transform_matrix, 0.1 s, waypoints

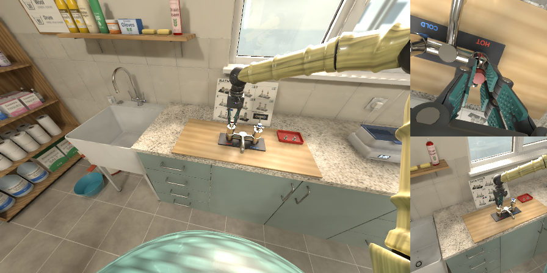R 784 -37 173, 0 0 -100, 6 100 0, 18. Base. Camera 132 13 611, 74 12 -66, 16 -99 0
matrix: -0.998 0.055 -0.001 0.784 0.055 0.998 -0.004 -0.037 0.001 -0.004 -1.000 0.173; gripper: 0.018
base: 0.000 0.000 0.000

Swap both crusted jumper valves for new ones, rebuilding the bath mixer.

matrix: -0.999 0.036 -0.007 0.784 0.036 0.999 -0.004 -0.037 0.007 -0.004 -1.000 0.177; gripper: 0.000
base: 0.000 0.000 0.001
